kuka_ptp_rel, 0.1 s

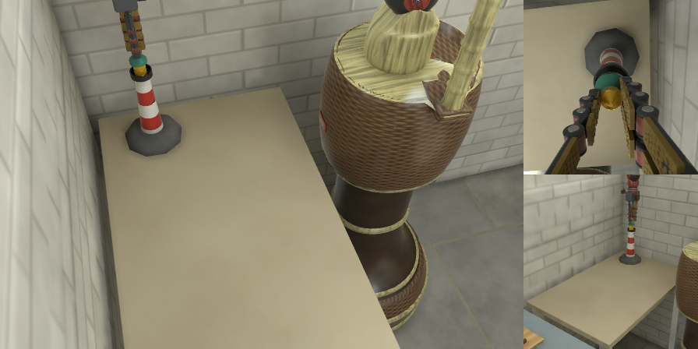R joints 12 25 20 83 0 52 167, 657 -129 305, 0 1 -100, 2 -100 -1, 23. Torso joints 321. Camera 575 983 1086, -13 -64 -76, -98 20 1

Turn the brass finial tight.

GRIP(33.8)
